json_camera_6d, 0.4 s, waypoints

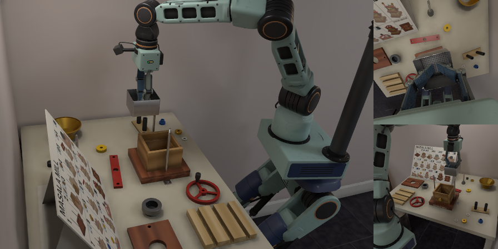R -140 -74 1198, -11 86 49, -36 -50 79, 55. Camera 783, 11 -86 -50
{"arm": {"position": [-0.140, -0.074, 1.198], "rotation": [-0.926, 0.088, -0.368, -0.361, -0.500, 0.787], "gripper": 0.055}}

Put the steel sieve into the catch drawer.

{"arm": {"position": [-0.084, -0.032, 1.206], "rotation": [-0.918, 0.104, -0.382, -0.380, -0.496, 0.780], "gripper": 0.054}}
